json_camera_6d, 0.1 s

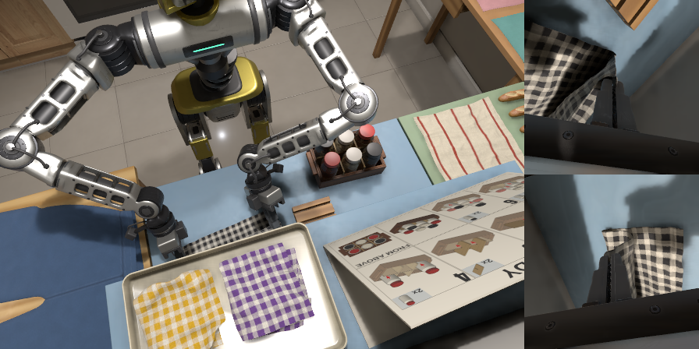R -215 231 928, 26 79 56, -31 -48 82, 2. L 34 138 955, 30 86 41, 58 18 -80, 2. Base. Camera 1849, -4 -39 -92
{"right": {"position": [-0.215, 0.231, 0.928], "rotation": [-0.917, 0.381, -0.120, -0.308, -0.481, 0.821], "gripper": 0.002}, "left": {"position": [0.034, 0.138, 0.955], "rotation": [0.760, -0.480, 0.438, 0.575, 0.182, -0.797], "gripper": 0.002}, "base": [0.000, 0.000, 0.000]}

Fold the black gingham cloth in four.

{"right": {"position": [-0.209, 0.240, 0.908], "rotation": [-0.920, 0.374, -0.119, -0.299, -0.470, 0.831], "gripper": 0.000}, "left": {"position": [0.041, 0.146, 0.937], "rotation": [0.747, -0.499, 0.440, 0.592, 0.198, -0.781], "gripper": 0.002}, "base": [0.000, 0.000, 0.000]}
